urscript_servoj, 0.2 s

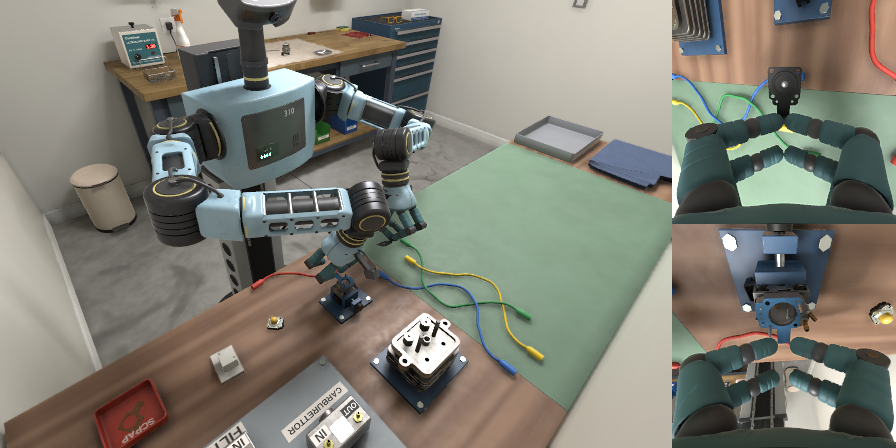R joints 94 31 -94 86 -70 103 -29, 441 -134 911, -37 -4 -93, -7 -99 7, 10, tips 19 -13 109, 19 13 110, -19 13 109, -19 -12 109. L joints 74 28 -69 106 -116 91 -114, 503 32 928, 33 -17 -93, -94 6 -35, 1, tips 19 8 109, 19 -9 109, -19 -8 108, -19 8 108. Torso joints 621. Base. Camera 804 -509 1460, -53 57 -63, 72 69 2
servoj([1.6424, 0.5487, -1.6437, 1.4970, -1.2242, 1.7915, -0.5123]) # right
rq_move(233) # right
set_thumb([0.019, -0.013, 0.109]) # right
set_index([0.019, 0.013, 0.110]) # right
set_middle([-0.019, 0.013, 0.109]) # right
set_ring([-0.019, -0.012, 0.109]) # right
servoj([1.2983, 0.4918, -1.1966, 1.8499, -2.0221, 1.5966, -1.9928]) # left
rq_move(253) # left
set_thumb([0.019, 0.008, 0.109]) # left
set_index([0.019, -0.009, 0.109]) # left
set_middle([-0.019, -0.008, 0.108]) # left
set_ring([-0.019, 0.008, 0.108]) # left
set_torso([0.621])
set_base([0.000, 0.000, 0.0000])

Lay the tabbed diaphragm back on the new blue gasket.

servoj([1.6465, 0.5549, -1.6380, 1.5040, -1.2212, 1.7911, -0.5160]) # right
rq_move(225) # right
set_thumb([0.019, -0.016, 0.109]) # right
set_index([0.019, 0.016, 0.109]) # right
set_middle([-0.019, 0.016, 0.108]) # right
set_ring([-0.019, -0.016, 0.109]) # right
rq_move(255) # left
set_index([0.019, -0.008, 0.109]) # left
